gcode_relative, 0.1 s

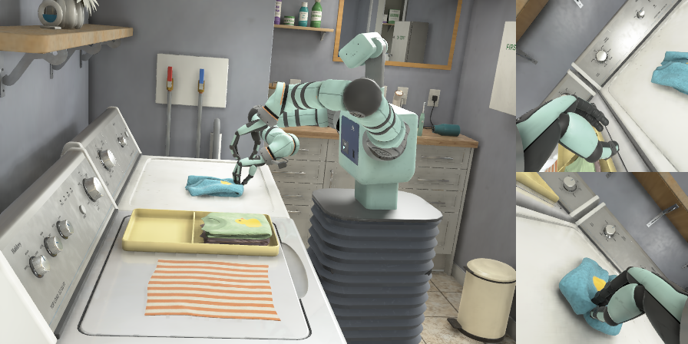R 440 -51 14, 31 -2 -95, 95 -5 31, 0, tips 10 30 105, 18 41 105, 5 44 106. L 461 182 166, 0 0 -100, -100 5 0, 26, tips 13 -20 104, 18 -58 105, 3 -59 105. Base. Camera 676 1701 529, -16 -95 -26, -99 14 8

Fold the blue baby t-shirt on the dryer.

T1 G91 G1 X0.0 Y0.0 Z0.0 A0.0 B0.0 C0.0 S7.9
T1 M100 (thumb) -1.0 -12.5 3.0
T1 M100 (index) 0.6 12.6 2.5
T1 M100 (middle) -0.1 9.2 1.0
T2 G91 G1 X0.0 Y0.0 Z0.0 A0.0 B0.0 C0.0 S26.6
